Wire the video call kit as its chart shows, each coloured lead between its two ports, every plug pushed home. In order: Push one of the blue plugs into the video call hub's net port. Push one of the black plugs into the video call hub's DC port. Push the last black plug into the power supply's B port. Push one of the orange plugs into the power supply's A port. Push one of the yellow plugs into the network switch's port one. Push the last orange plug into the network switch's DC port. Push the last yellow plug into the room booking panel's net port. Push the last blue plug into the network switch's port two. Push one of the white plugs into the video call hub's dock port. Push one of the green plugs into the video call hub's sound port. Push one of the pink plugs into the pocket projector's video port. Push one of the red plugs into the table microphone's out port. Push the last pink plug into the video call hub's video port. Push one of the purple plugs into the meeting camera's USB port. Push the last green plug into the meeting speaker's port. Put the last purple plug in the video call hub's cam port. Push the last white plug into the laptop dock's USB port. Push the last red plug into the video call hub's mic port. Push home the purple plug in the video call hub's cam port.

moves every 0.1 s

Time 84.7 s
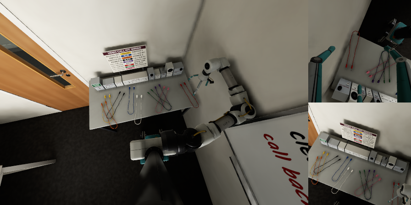C570 R590721371500600500401500488175t500404700i583548700m417548700e624659289

R499498499
R499492499t500506500i495497500m505497500
R499483499t500512500i490494500m510494500
R499481498t500512500i490494500m510494500
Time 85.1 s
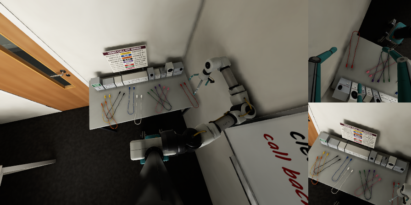C570 R590719371500600500401500488161t500413700i575543700m425543700e624659290

R498486498t500511500i491495500m509495500
Rt500511500i490495500m510495500
Rt500511500i490495500m510495500
R499498499t500511500i491495500m509495500
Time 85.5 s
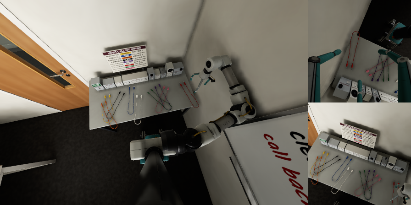C570 R590716371500600500401500488137t500426700i565538700m435538700e624658290

Rt500511500i491494500m509494500
Rt500511500i491494500m509494500
Rt500511500i490494500m510494500
R498498498t500511500i490494500m510494500
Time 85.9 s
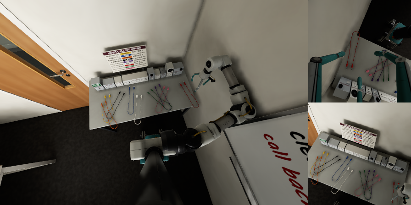C570 R590716371500600500401500488106t500441700i552530700m448530700e624658290

R498497497t500511500i490494500m510494500
Rt500511500i490494500m510494500
Rt500512500i490494500m510494500
Rt500512500i490494500m510494500
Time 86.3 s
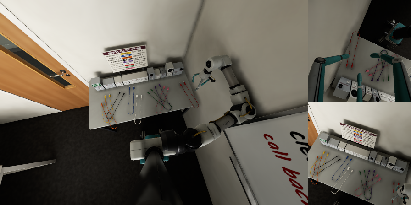C570 R590716371500600500401500488077t500456700i540523700m460523700e624658290

Rt500512500i489494500m511494500
Rt500512500i489494500m511494500
Rt500513500i489494500m511494500
Rt500513500i489494500m511494500
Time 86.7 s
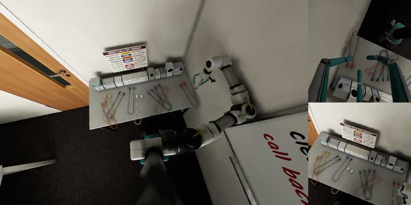C570 R590716371500600500401500488050t500470700i528516700m472516700e624658290

Rt500506500i489494500m511494500 B500503500
Rt500505500i495497500m505497500 B500509501
R497498499 B501519503
Rt500508498i494497498m506497498 B501529504
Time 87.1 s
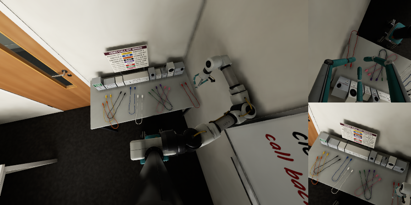C570 R587716370499600500401499488030t500479700i519511700m481511700e622658290

Rt500501500i498499500m502499500 B501538505
B501546506
B501553507
Rt500499500 B501559507
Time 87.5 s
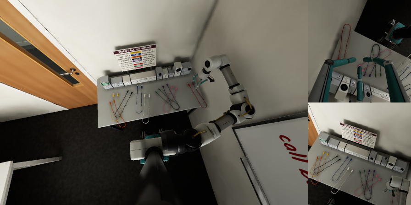C570 R586716370500600500401500488027t500480700i517510700m483510700e624658290

B502563508
B502567509
B501569509
B501570509
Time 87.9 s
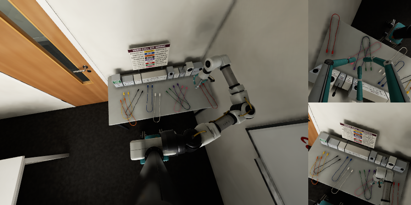C570 R588716370500600500401500488027t500480700i517510700m483510700e622658290

B502570510
B502568509
B501565509
B501561508
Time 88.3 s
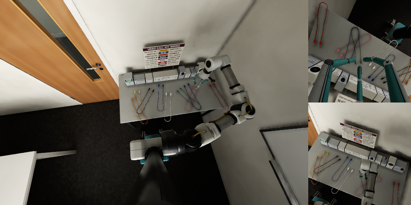C570 R590716371500600500401500488027t500480700i517510700m483510700e628658290

B502556507
B502549506
B501541506
B500532505
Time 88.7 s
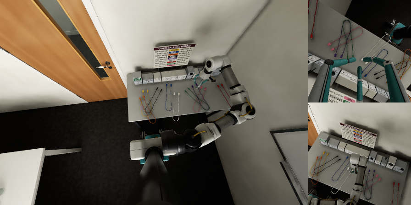C570 R592716371500600500401500488027t500480700i517510700m483510700e629658290

B500523503
B501514502
hold
hold
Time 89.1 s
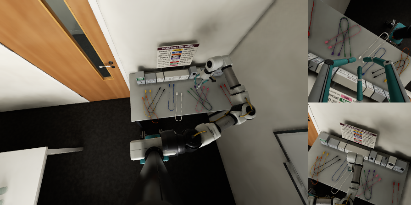C570 R593716371500600500401500488027t500480700i517510700m483510700e628658290

hold
hold
hold
hold
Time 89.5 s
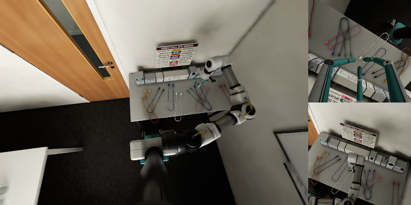C570 R590716371500600500401500488027t500480700i517510700m483510700e624658290

hold
hold
hold
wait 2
R497499499500499500500
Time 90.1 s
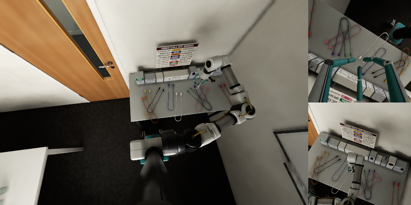C570 R590716371500600500401500488027t500480700i517510700m483510700e624658290

R493501501501496502500
R486505503502492504500
R479508506504487506500
R472511508506483508500
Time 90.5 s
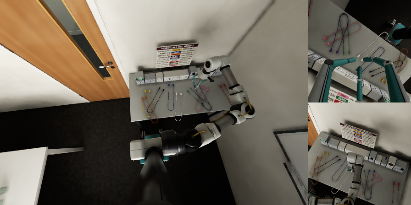C570 R586718372496600501402497480027t500480700i517510700m483510700e624659290

R465513510507479510500
R458514511509476512500
R451515512511473513500e499507501
R445515512514471515500e499506501
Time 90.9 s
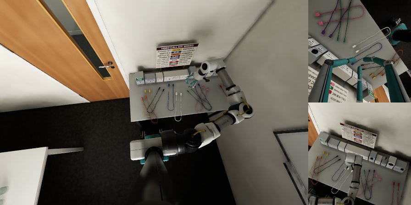C570 R575722376485599507410489458027t500480700i517510700m483510700e623661291

R439514512516469516500e499509500
R435512512519469518500e499510500
R432510512522469519500e499513499
R432507512525470519500e499513499
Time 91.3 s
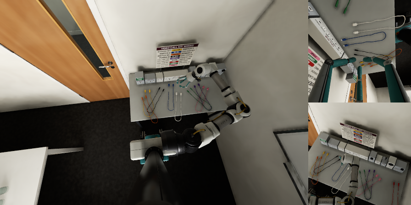C570 R553726381463592515433485427027t500480700i517510700m483510700e622664292

R433504512528472518500e498514500
R436501512530476518500e499516497
R441499513532480517500e499516497
R448498515534484515500e499517496
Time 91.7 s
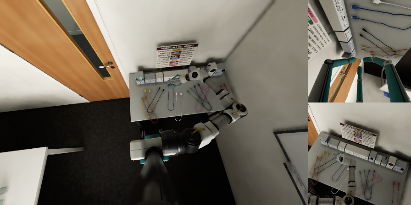C570 R530727386439575526462501408027t500480700i517510700m483510700e622669293

R456498517535489512500e498517497
R466500519534494508500e498518496
R476504520533499504500e498519495
R486509520532504500500e498519494
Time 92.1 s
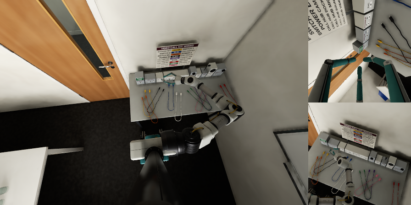C570 R515726394426554542472532410027t500480700i517510700m483510700e621674293

R494514520530507496500e498520494
R502519519527511492500e497521494
R509524518524513487500e496522495
R516530514520515483500e496522494
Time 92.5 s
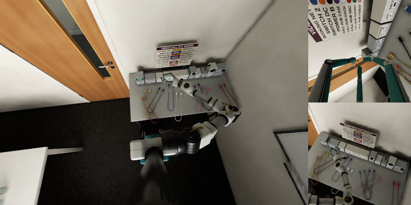C570 R514731403435539565469564430027t500480700i517510700m483510700e620680292

R521536509516515480500e495523494
R525540503511514478500e495521494
R527542497507513476500e496519494
R529543492504512475500e496516495
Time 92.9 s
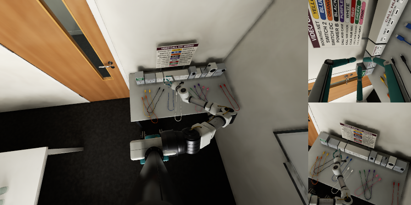C570 R524745407456541580476580445027t500480700i517510700m483510700e618686291

R528543487501510475500e497514495
R527540485499508476500e497512496
R525536483497507478500e497510496
R522531483497505481500e498508496
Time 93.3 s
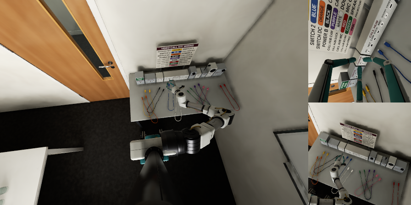C570 R534758404474549583492585447027t500480700i517510700m483510700e617691289

R518525484497504484500e498507497
R513520486497503487500e499505498
R509513490497502491500e499503499
R505507494
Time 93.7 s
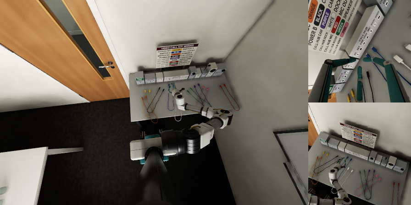C570 R541768398488556582506583444027t500480700i517510700m483510700e616693289

hold
hold
hold
hold
R499509501
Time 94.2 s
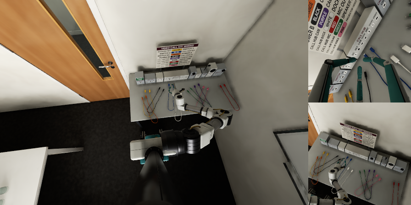C570 R542769398489557581507582443027t500480700i517510700m483510700e616693289

R499520503501500499500
R498535506503500499500
R498544508504501500500
R497545508504501500500
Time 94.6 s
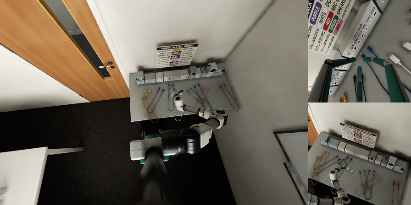C570 R542780400490555583507583445027t500480700i517510700m483510700e612699289

R498539508503500500500
R498529507502500500500
R498519507
R498510505
